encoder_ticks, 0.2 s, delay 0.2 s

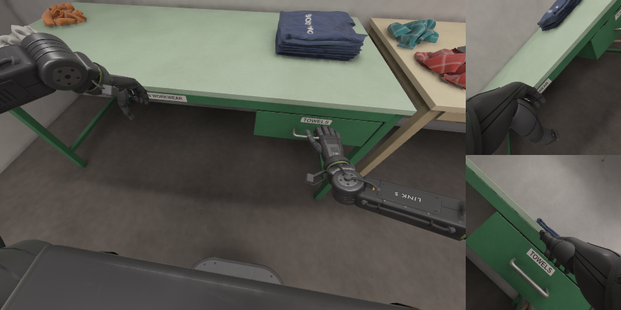R joints 60 60 -98 116 -34 -55 110, 554 -206 721, 68 7 -73, 73 10 68, 0, tips 54 80 67, 20 68 88, 4 71 94, -11 66 89, -27 58 77. L joints 127 81 -123 119 77 -57 33, 487 335 862, 1 0 -100, -99 15 -1, 51, tips 12 -8 105, 18 -71 105, 3 -71 105, -11 -71 102, -23 -73 92. Torso joints 545. Base. Head 9 54. Camera 125 11 1205, 57 9 -81, 15 -99 0
2727,2732,937,3364,1665,1422,3297,0,54,80,67,20,68,88,4,71,94,-11,66,89,-27,58,77,3492,2970,644,3399,2919,1395,2427,51,12,-8,105,18,-71,105,3,-71,105,-11,-71,102,-23,-73,92,545,0,0,2048,2146,2666

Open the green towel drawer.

2662,2607,951,3163,1503,1349,3439,0,54,80,67,19,68,88,4,71,94,-11,65,89,-27,58,77,3492,2971,644,3399,2920,1395,2427,51,13,-7,104,17,-72,105,4,-71,105,-11,-71,102,-24,-73,92,545,0,0,2048,2146,2666
